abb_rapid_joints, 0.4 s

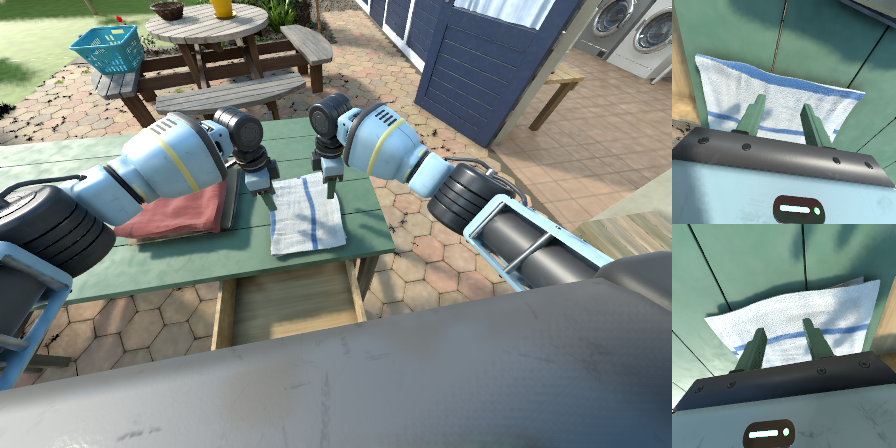R joints 91 7 -61 57 60 -95 -50, 615 -70 879, 0 6 -100, -100 -4 -1, 51. L joints 100 16 -83 65 81 -85 -39, 600 90 878, -1 -7 -100, 100 4 -1, 50. Torso joints 438. Base. Head -10 55. Camera 167 -13 1339, 57 -10 -82, -17 -98 0
T_ROB_R: MoveAbsJ [90.8,7.1,-60.9,56.9,59.5,-95.5,-50.4], vmax, fine, tool0;
T_ROB_R: g_MoveTo 50.8;
T_ROB_L: MoveAbsJ [100.3,15.9,-83.3,64.6,80.7,-84.7,-39.4], vmax, fine, tool0;
T_ROB_L: g_MoveTo 49.6;
Set_torso [438.2];
Set_base [0.0,0.0,0.0];
Set_head [-10.0,54.9];

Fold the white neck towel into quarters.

T_ROB_R: MoveAbsJ [87.9,6.5,-61.5,54.6,58.1,-91.0,-52.7], vmax, fine, tool0;
T_ROB_L: MoveAbsJ [97.0,14.6,-83.8,61.6,78.9,-81.3,-40.5], vmax, fine, tool0;
Set_base [-0.1,0.1,0.0];
Set_head [-9.9,54.9];
